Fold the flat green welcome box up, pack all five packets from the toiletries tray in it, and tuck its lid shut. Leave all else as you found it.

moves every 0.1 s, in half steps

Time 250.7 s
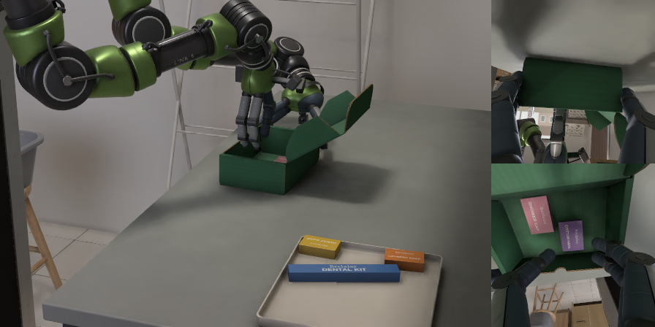C520 R512616607501600500460500408050t500466645i512533647m488533647e431574547 L529629635472556422594500466126t500574645i512429647m488425645e452576650

R483450418494498505500
R487478390493496504500
R497490378493496502500
R512496376495496503500
R524498378497496503500
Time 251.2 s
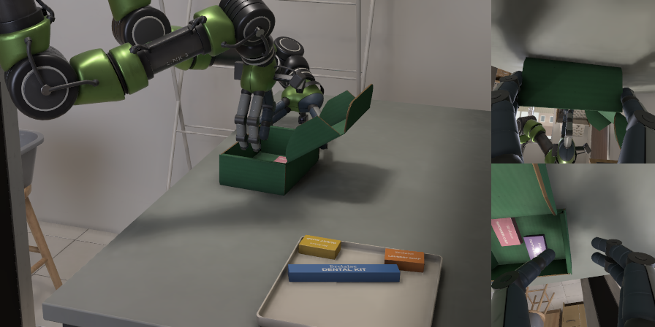C520 R512611582498600496463496407050t500466645i512533647m488533647e427576541 L529629635472556422594500466126t500574645i512429647m488425645e452576650

R534500381
R539500382499496502500
R543500383500496500500
R547500385500496500500
R547504385500496500500
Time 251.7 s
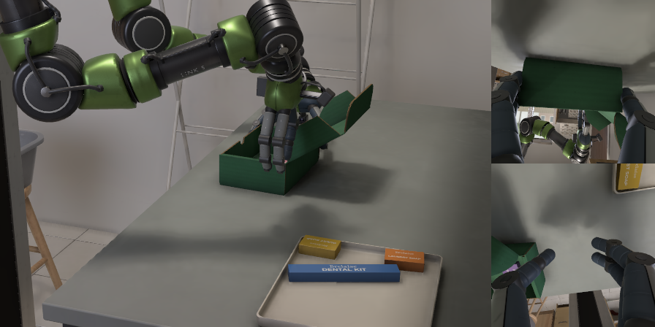C520 R522612556497600497465496406050t500466645i512533647m488533647e432575536 L529629635472556422594500466126t500574645i512429647m488425645e452576650

R549512385501496498500
R546518387502496499500
R546526387503496497500
R542528387503496497500
R538528392504496495500
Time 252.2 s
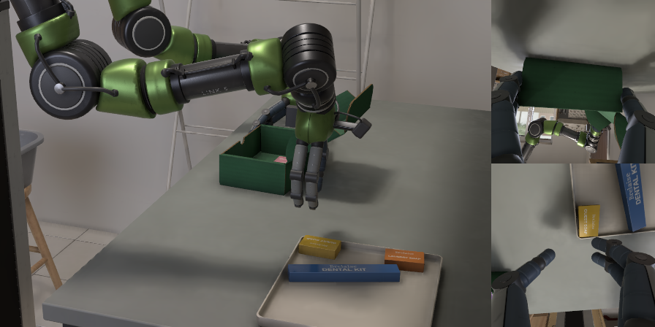C520 R533617531499600499468499405050t500466645i512533647m488533647e442571529 L529629635472556422594500466126t500574645i512429647m488425645e452576650

R524518426
R511508464501498498500
hold
R498498499
hold
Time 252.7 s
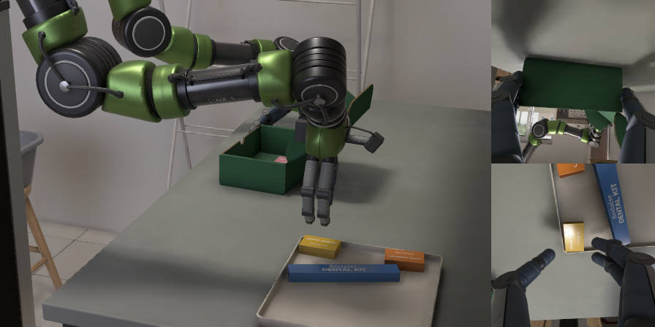C520 R535619524500600500470500405050t500466645i512533647m488533647e445570525 L529629635472556422594500466126t500575645i512429647m488425645e452576650

R498502499
R498526499500504500500t500503500i500497500m500497500 Lt500488504i500512503m500505502
R499550498500508500500t500501500i500498500m500498500
R497558497t500504499i500496499m500496499
R497550495t500500501i500499500m500499500
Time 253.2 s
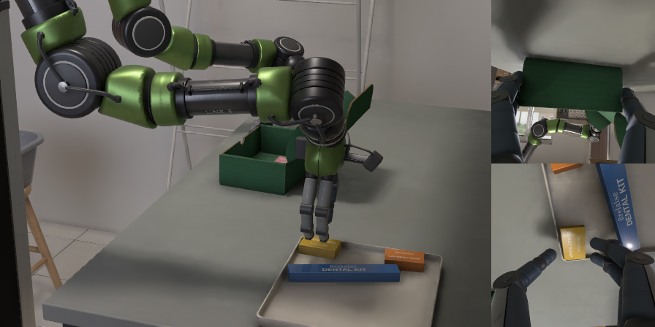C520 R535627524499600500466500406045t500469645i512530646m488530646e445570525 L529629635472556422594500466126t500575645i512429647m488425645e452576650

R496536493t500499501m500501500
R495522490i500501501
R494510486i500501500m500501500
R493504481
R493502481
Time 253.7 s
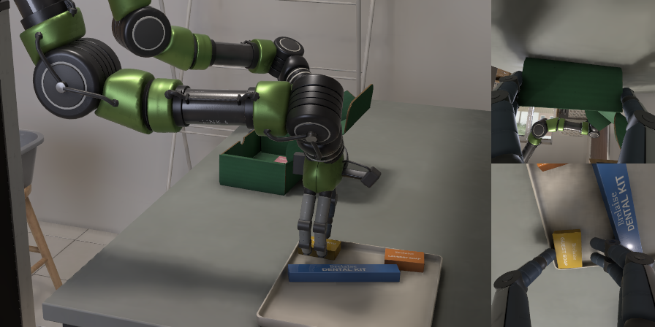C520 R535631521500600500466500406048t500467646i512531647m488532646e445570525 L529629635472556422594500466126t500575645i512429647m488425645e452576650

R493504481
R496508486
R497512491t500502499
R496516493
R497518495
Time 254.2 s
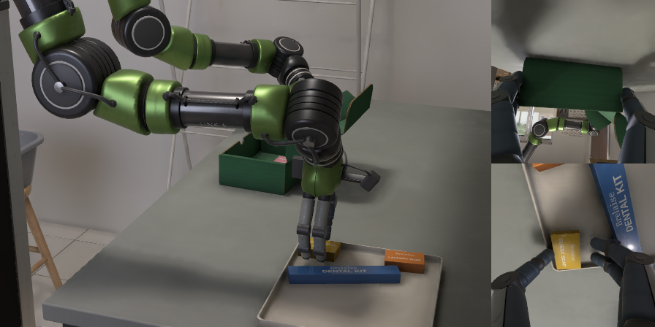C520 R534632519500600501467501406049t500465645i512532646m488532646e445570524 L529629635472556422594500466126t500575645i512429647m488425645e452576650

Rt500504500
R497516495498502501500
Rt500505501
hold
hold
R498502499t500505501
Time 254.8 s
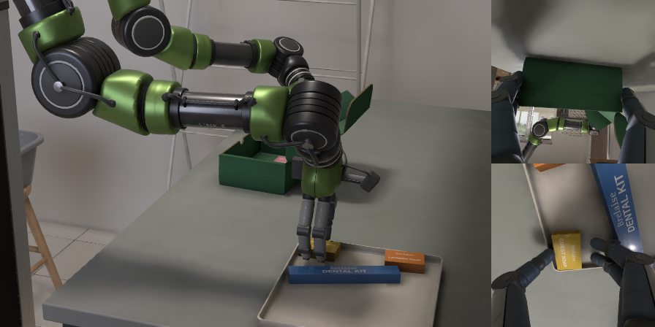C520 R534632520501600502467502406049t500466645i512532646m488532646e445570523 L529629636472556422594500466126t500575645i512429647m488425645e452576650

R499490504
R499490502t500505501
R497492495
R495496490
R493498488t500501500
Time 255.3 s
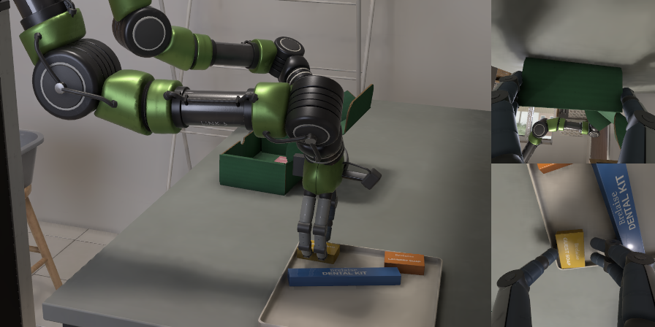C520 R534631519500600500466500406044t500470646i512532646m488532646e445570524 L529629635472556422594500466126t500575645i512429647m488425645e452576650

R493500488
R495502488t500499500
R497502491
hold
Rt500499499
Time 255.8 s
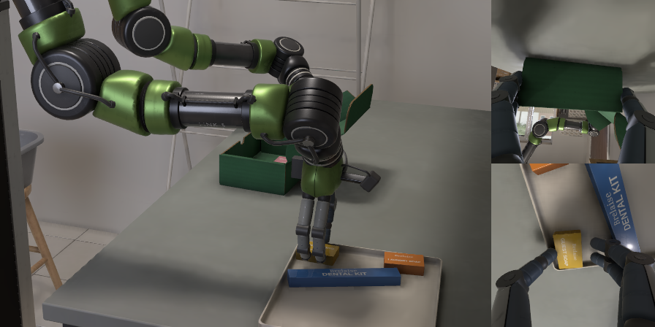C520 R534631517500600500466500406045t500469646i512532646m488532646e444570523 L529629635472556422594500466126t500575645i512429647m488425645e452576650

hold
hold
Rt500499500
hold
R498498501
Rt500499500
hold
R498500501t500498500
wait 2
R497498497
R496498493500498500500
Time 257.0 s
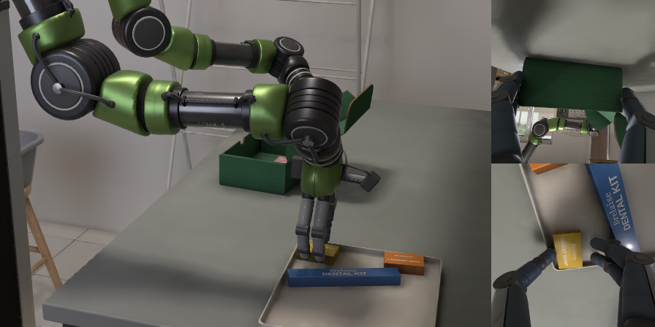C520 R534631517500600500466500406047t500467645i512532646m488532646e444570523 L529629635472556422594500466126t500575645i512429647m488425645e452576650

R495498488t500498501
R496498486t500500501
Rt500501500
hold
hold
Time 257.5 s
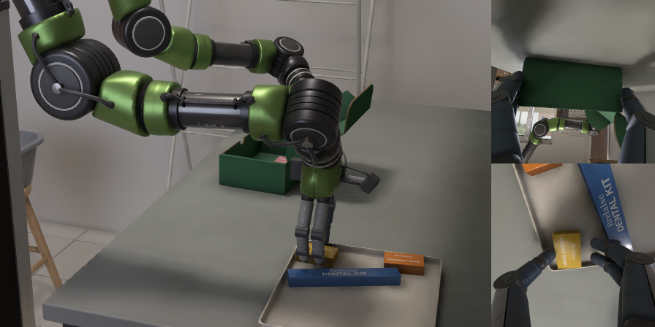C520 R533631515500600500467500406047t500467646i512532646m488532646e444570523 L529629635472556422594500466126t500575645i512429647m488425645e452576650

hold
R499498504500502500500
R499500510500504500500
R499504510
R498510506
R498514501
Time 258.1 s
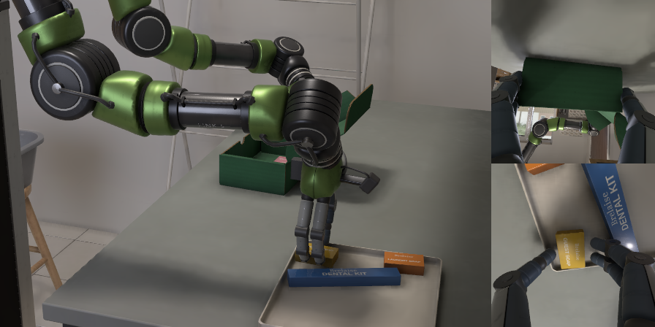C520 R534632516500600500465500406047t500467645i512532646m488532646e444570523 L529629635472556422594500466126t500575645i512429647m488425645e452576650

R498514501
R498510501
hold
hold
hold
Rt500504500i500495500m500495500
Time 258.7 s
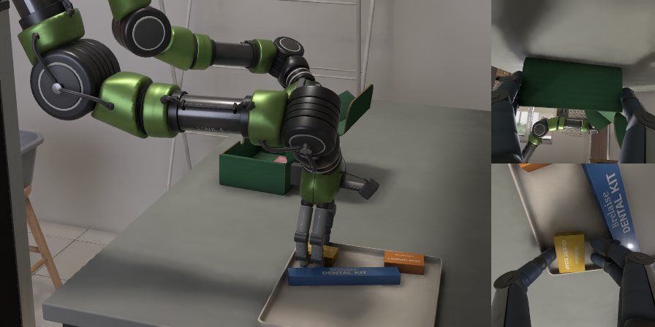C520 R534633516500600500465500406046t500469645i512531646m488531646e444570523 L529629635472556422594500466126t500575645i512429647m488425645e452576650

hold
R498500499t500504500
Rt500504500i500495500m500495500
Rt500504500i500495500m500495500
Rt500499500i500499500
Rt500502499i500498499m500499499
Rt500508498i500495499m500496499
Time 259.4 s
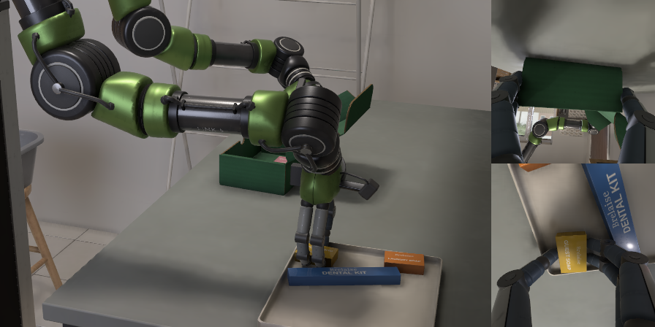C520 R534634516500600500465500406036t500472645i512525646m488525646e444570523 L529629635472556422594500466126t500575645i512429647m488425645e452576650

Rt500514496i500491498m500492498
Rm500491498
R498478499i500489497m500490497
R498440499
R496406505
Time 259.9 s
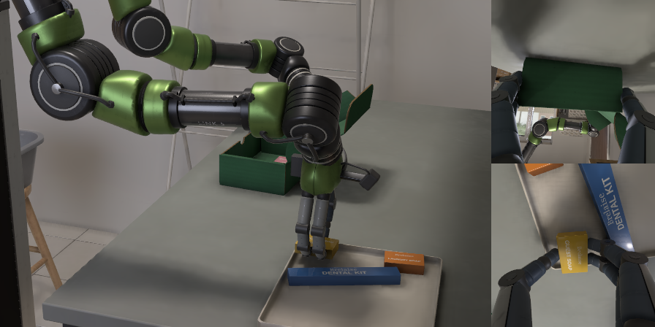C520 R534630516500600500465500406033t500475645i512525646m488525646e444570523 L529629635472556422594500466126t500575645i512429647m488425645e452576650

R494390515
R484406541499502502500
R474436574497502503500
R463468602497502503500
R457486617497502503500
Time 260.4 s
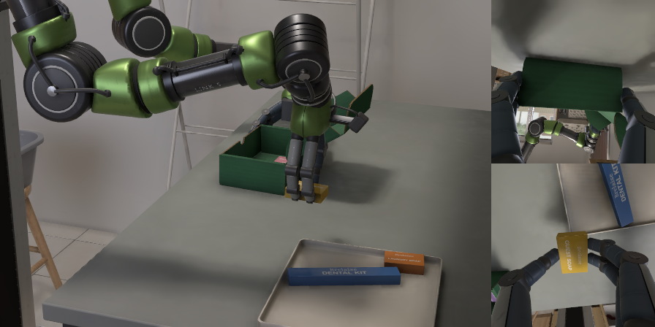C520 R530612528499600499464498407033t500475645i512525646m488525646e440572527 L529629635472556422594500466126t500575645i512429647m488425645e452576650

R452494617
R449498616499502502500
R445498613499504502500
R445498615
R445498615498502501500
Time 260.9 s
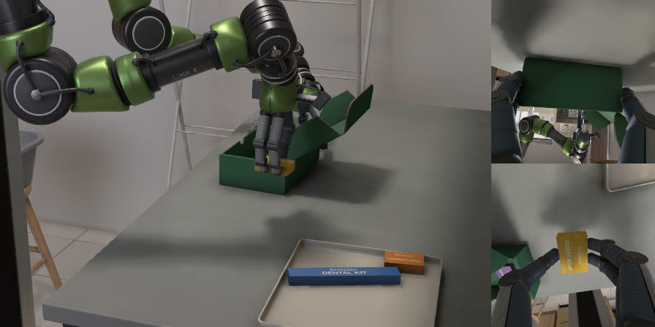C520 R517612557497600497462496408033t500475645i512525646m488525646e429575535 L529629635472556422594500466126t500575645i512429647m488425645e452576650

R447500616
R449500616500502500500
R452498617
R460500620
R472498621502502499500
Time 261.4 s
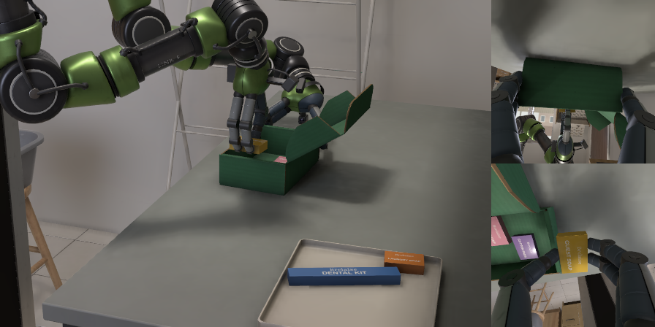C520 R508612580497600495461495408033t500475645i512525646m488525646e424577539 L529629635472556422594500466126t500575645i512429647m488425645e452576650

R493500621
R516500620503502497500
R542500611
R566502599505500497500
R586504582505500497500
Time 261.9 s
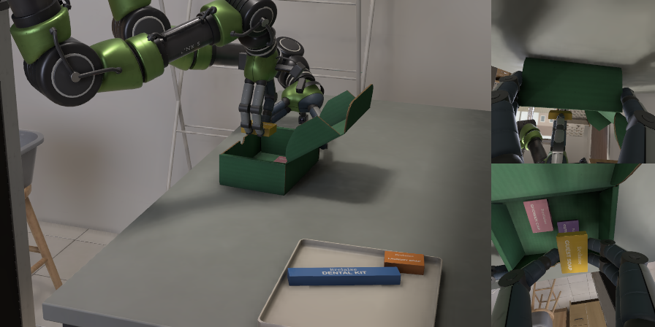C520 R515612608498600497460497408033t500475645i512525646m488525646e434573549 L529629635472556422594500466126t500575645i512429647m488425645e452576650

R600506570507500496500
R586504549
R553502524
hold
hold
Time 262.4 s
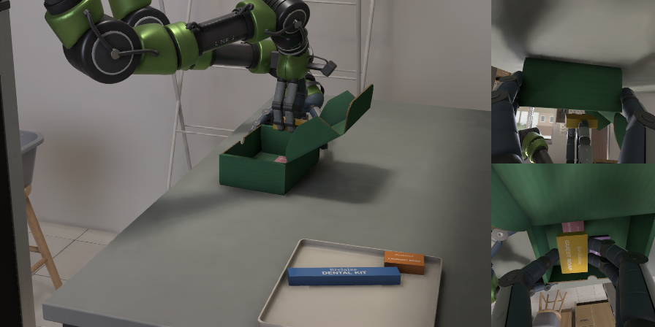C520 R529614617500600499460499408033t500475645i512525646m488525646e447566557 L529629635472556422594500466126t500574645i512429647m488425645e452576650

hold
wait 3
Li500513504m500504502
hold
hold
R499526498500498500500
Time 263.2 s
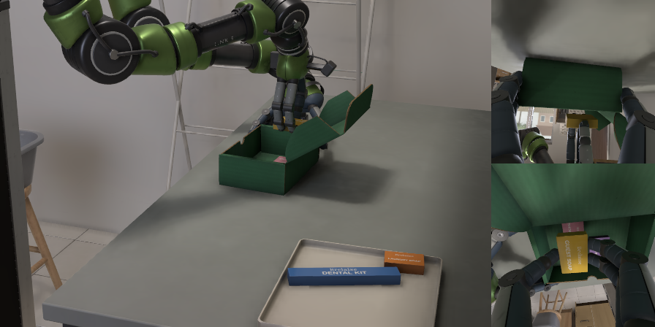C520 R529613617500600500460500408033t500475645i512525646m488525646e447566557 L529629635472556422594500466126t500574645i512429647m488424645e452576650

R499556498
R499576498
R499574498
R499558498
R499540498
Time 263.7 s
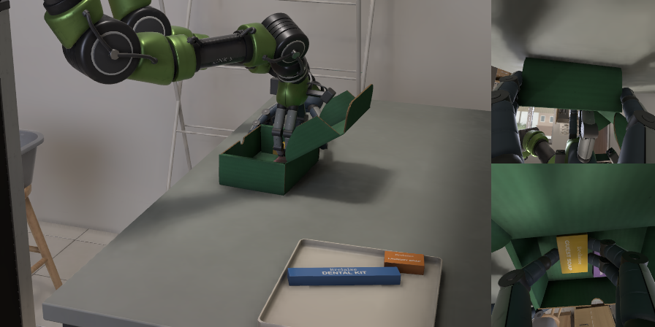C520 R529626617500600499461499408033t500475645i512525646m488525646e448566557 L529629635472556422594500466126t500574645i512429647m488424645e452576650

R499520498
hold
R498500499
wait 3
Rt500508498i500492498m500492498
Rt500503499i500497499m500497499
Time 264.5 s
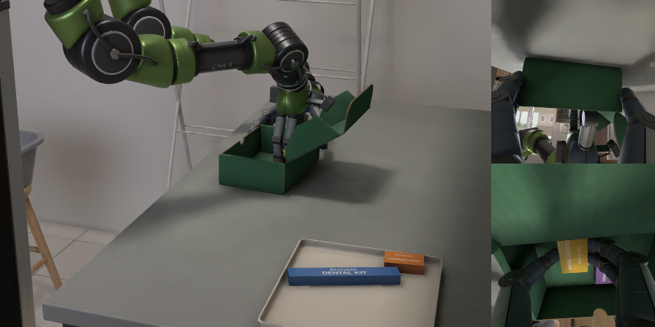C520 R529630617500600500461500408033t500475645i512525646m488525646e448566557 L529629635472556422594500466126t500574645i512429647m488424645e452576650

Rt500499500i500501500m500501500
Rt500498500i500502500m500502500
Rt500497500i500503500m500503500
Rt500496500i500504500m500504500
hold
Ri500503500m500503500
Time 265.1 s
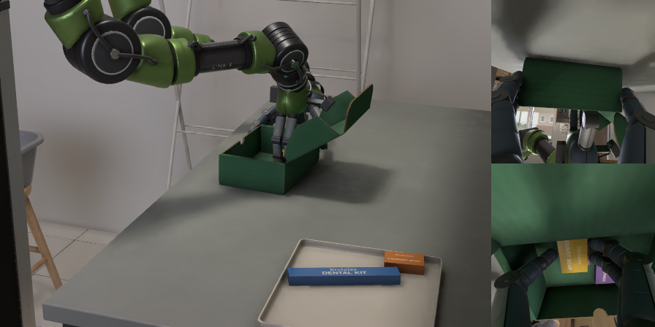C520 R529630617500600500461500408043t500469645i512530647m488530646e448566557 L529629635472556422594500466126t500574645i512429647m488424645e452576650

R496492499t500498500
R498460499t500498501
R498422499m500501500
R499394498
R491388495
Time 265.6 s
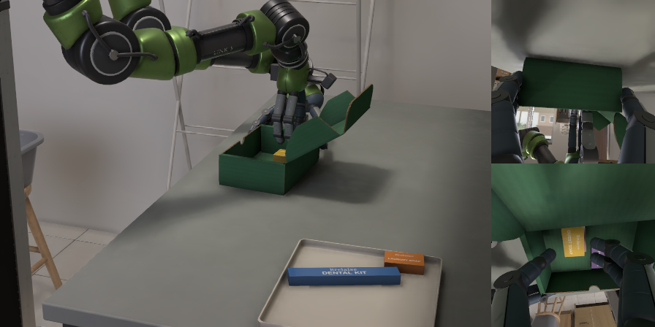C520 R529617617500600500461500408047t500467646i512531647m488531646e447566557 L529629635472556422594500466126t500574645i512429647m488424645e452576650

R463408483498498499500
R433434467497494497500
R410462446493492496500
R407480428493490496500
R427492407491488495500
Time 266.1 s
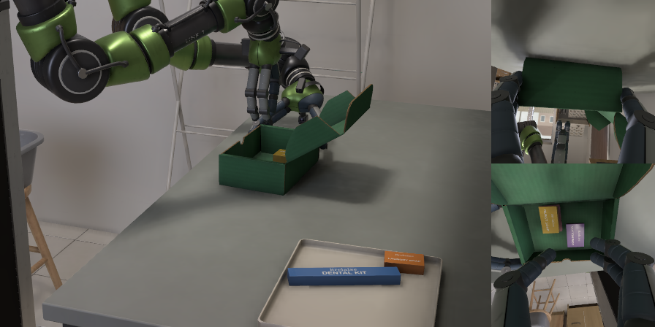C520 R514605607504600497465498406047t500467646i512531647m488531646e436572551 L529629635472556422594500466126t500574645i512429647m488424645e452576650

R457496391493488494500
R494498381493488494500
R522498379495490494500
R543498383495490494500
R559498388497492495500
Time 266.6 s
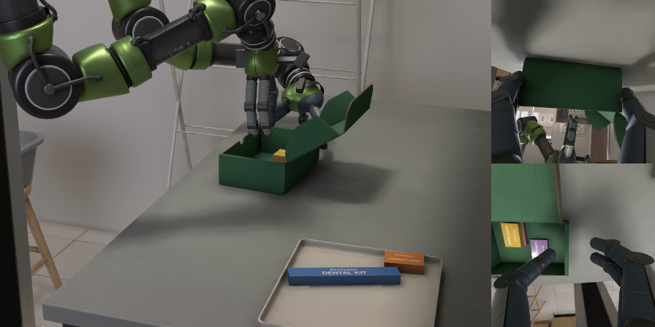C520 R515605583509599494473497404047t500467646i512531647m488531646e428575541 L529629635472556422594500466126t500574645i512429647m488424645e452576650

R566498392497492495500
R569498393499494496500
R571498396500494494500
R572498398500494494500
R574502399498492493500
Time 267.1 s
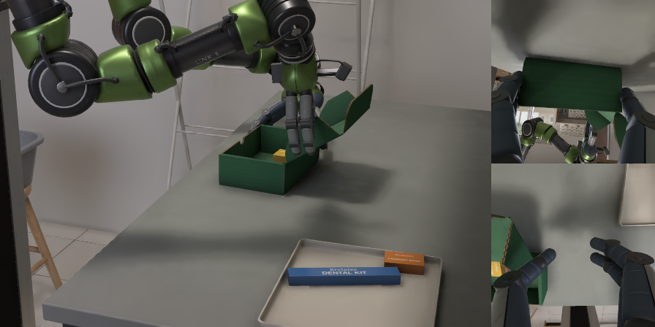C520 R533604558513599494478497402047t500467646i512531647m488531646e438573537 L529629635472556422594500466126t500574645i512429647m488424645e452576650

R574508399498494493500
R573518401500494494500
R571526402500494494500
R569532402500494492500
R569536402500494492500
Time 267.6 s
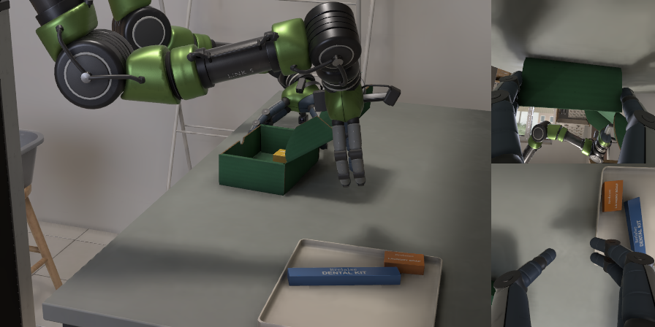C520 R550610536518598495483498401047t500467646i512531647m488531646e450568530 L529629635472556422594500466126t500574645i512429647m488424645e452576650

R565540402500494492500
R563542402501494490500
R559544401501494490500
R556542404499494489500
R537528434
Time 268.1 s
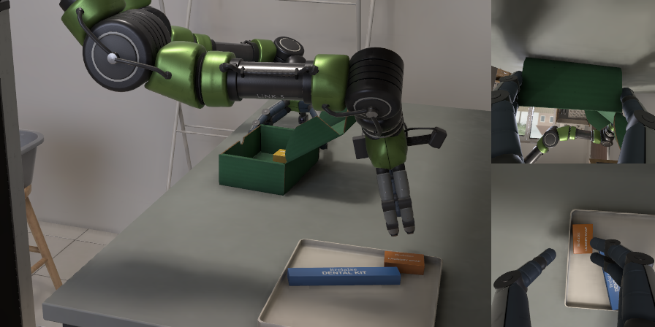C520 R564620514524597497488500401047t500467646i512531647m488531646e463558520 L529629635472556422594500466126t500574645i512429647m488424645e452576650

R516512467
hold
hold
R496498501
hold
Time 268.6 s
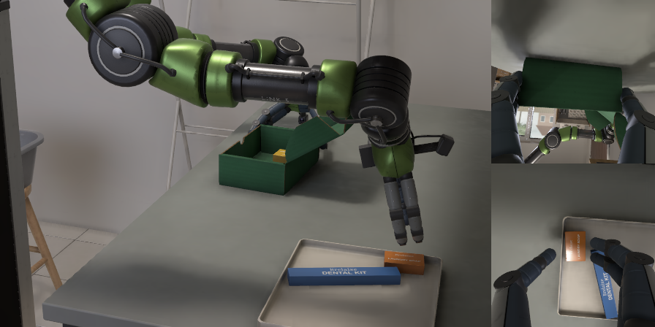C520 R565621512525597496488499401047t500467646i512531647m488531646e466556518 L529629635472556422594500466126t500574645i512429647m488424645e452576650

hold
hold
R498498501
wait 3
R499520498501492496500
R499540496500482492500
R502552494500480494500
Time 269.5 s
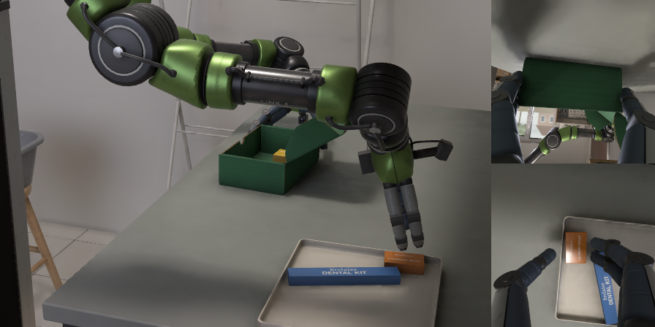C520 R566624512527596498493500400047t500467646i512531647m488531646e466556518 L529629635472556422594500466126t500574645i512429647m488424645e452576650

R504546495499482496500
R501532496501488498500
R497520495
R497506491
R496500484
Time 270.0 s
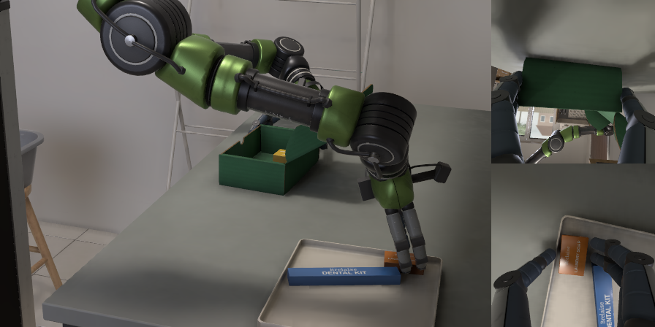C520 R566631511529596501501500400047t500467646i512531647m488531646e471551515 L529629635472556422594500466126t500574645i512429647m488424645e452576650

R497496480
R498498479
R498498479
R498498479
hold
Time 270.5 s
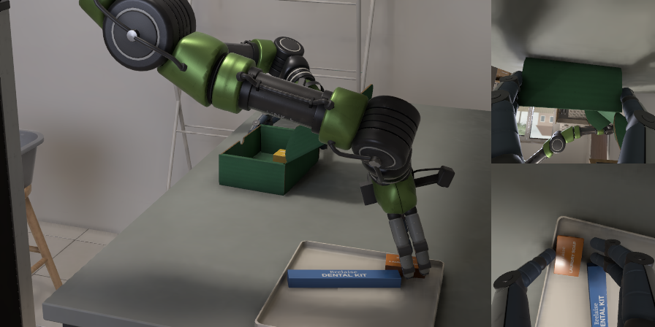C520 R567631506529596501501500400047t500467646i512531647m488531646e472549513 L529629635472556422594500466126t500574645i512429647m488424645e452576650

hold
Rt500501499
hold
Rt500502499
hold
hold
R496496499
Rt500501500
hold
Rt500501501
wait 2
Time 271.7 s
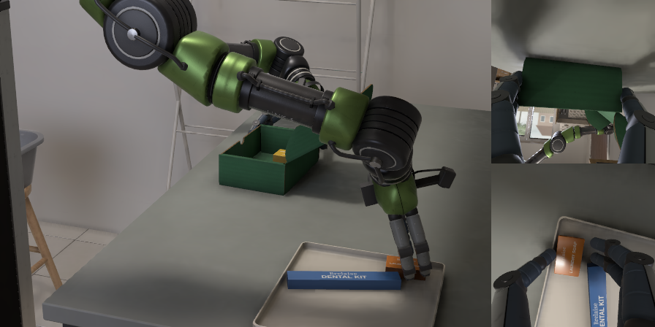C520 R567631505529596500501500400047t500467646i512531647m488531646e472549513 L529629635472556422594500466126t500574645i512429647m488424645e452576650

R497476503501510502500t500492500i500509500m500509500
R496456505505520506500t500489500i500510500m500510500
R494446505508532507500
R493454504510538509500t500496500
R490470499507540512500
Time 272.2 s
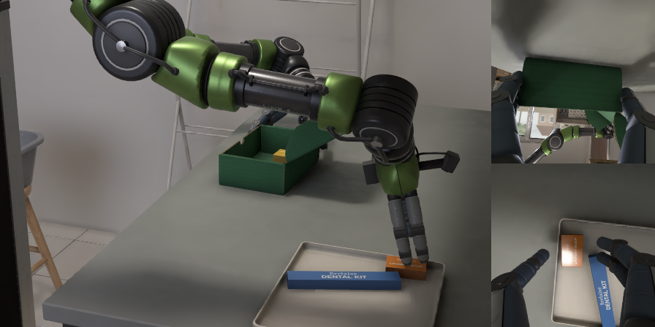C520 R566623506525597500485504401066t500457646i512540647m488540646e468554514 L529629635472556422594500466126t500574645i512429647m488424645e452576650

R489486495504540514500
R486500492501540517500
R484506491501540517500
R484506491501542517500
R484508491502542515500
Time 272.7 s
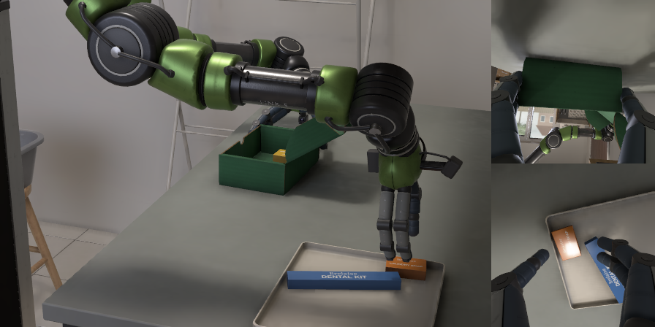C520 R563623504512599496454502411066t500457646i512541646m488541646e466555516 L529629635472556422594500466126t500574645i512429647m488424645e452576650

R485506494502542515500
R487504494502542513500
R490504497503542511500
R490504497505542512500
R491502502505542510500
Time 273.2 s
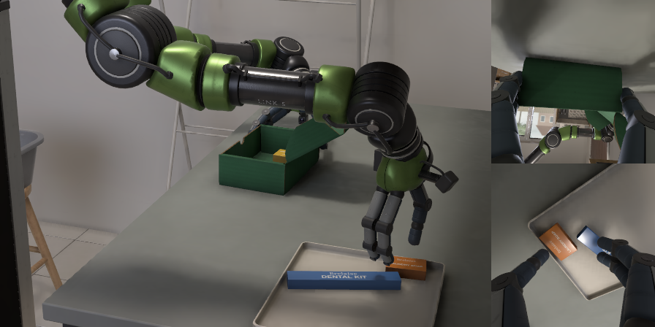C520 R561624503501600496430498428066t500457646i512541646m488541646e465556517 L529629635472556422594500466126t500574645i512429647m488424645e452576650

R493500502506542508500
R497500503507542506500
R499500504507544506500
R502500507507544504500
R504498507508544502500
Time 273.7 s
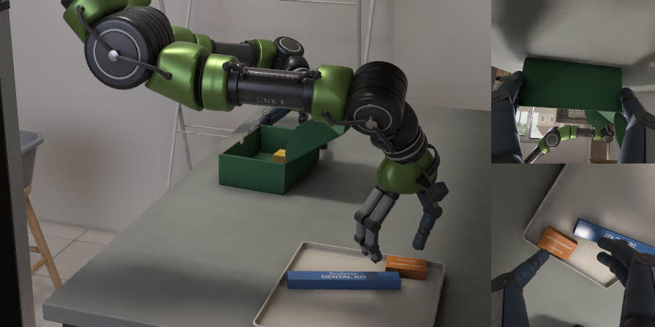C520 R560625504494600503409495458066t500457646i512541646m488541646e465557518 L529629635472556422594500466126t500574645i512429647m488424645e452576650

R506496508510542501500
R508496509511542499500
R510496509511542499500
R512496510511542497500
R516494511512542495500
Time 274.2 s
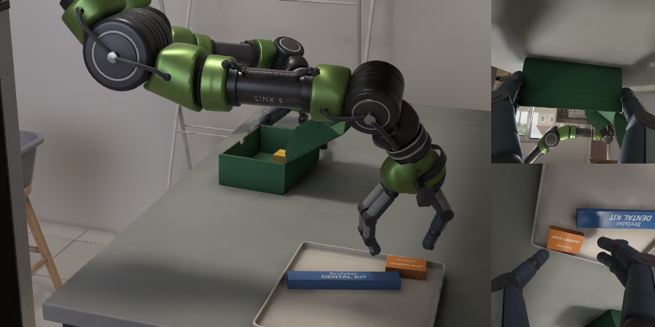C520 R563624507496599513401498490066t500457646i512541646m488541646e464558519 L529629635472556422594500466126t500574645i512429647m488424645e452576650

R516494511512540495500
R510494507509528497500
hold
hold
hold
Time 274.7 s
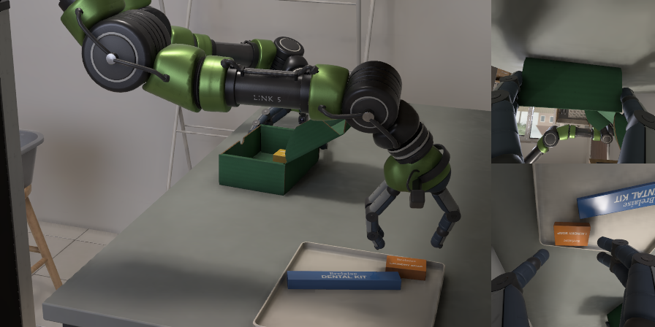C520 R565624508501598519400500509066t500457646i512541646m488541646e463559520 L529629635472556422594500466126t500574645i512429647m488424645e452576650

R498514501
R499530502
R498538501
R498536501
R496532501
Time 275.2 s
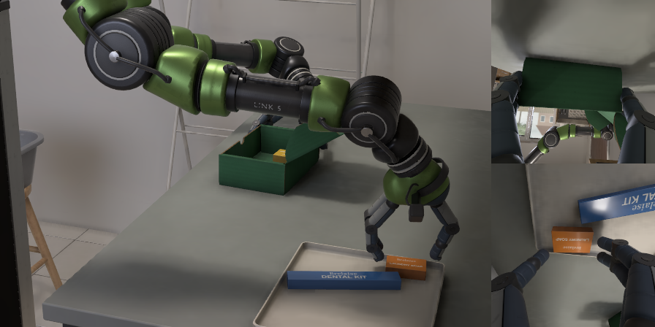C520 R565629508501598519400499509066t500457646i512541646m488541646e464558519 L529629635472556422594500466126t500574645i512429647m488424645e452576650

R498528501
R498516499
R498506499
hold
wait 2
Rt500504499i500496500m500496500
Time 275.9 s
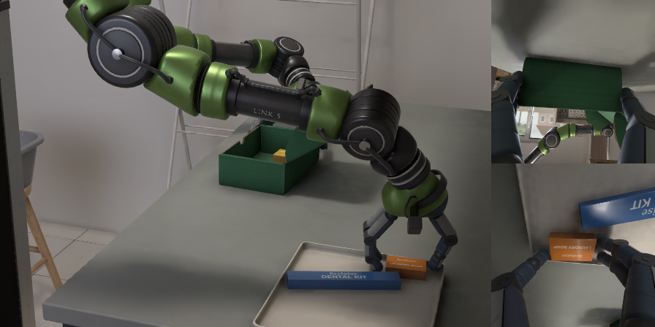C520 R565633508501598519400499509066t500458646i512541646m488541646e465557519 L529629635472556422594500466126t500574645i512429647m488424645e452576650

Ri500495500m500495500
Rt500505500m500495500
Rt500505500i500495500m500495500
Rt500505500i500495500m500495500
Rt500500501i500499500m500495500
Rt500503500i500498500m500499500
Rt500508499i500494500m500495500
